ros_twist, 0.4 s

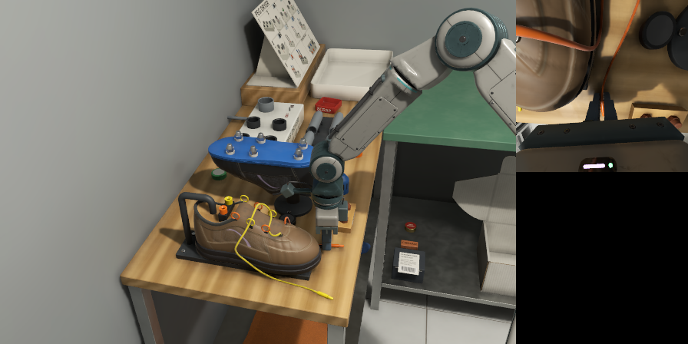R 572 -35 12, 0 0 -100, 45 -89 0, 6. Camera 184 746 786, 49 -68 -55, -83 -55 -6

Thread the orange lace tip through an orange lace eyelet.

twist: {linear: {x: 0.030, y: 0.006, z: 0.109}, angular: {x: 0.08, y: -0.14, z: -0.73}}
gripper: {position: 0.000}
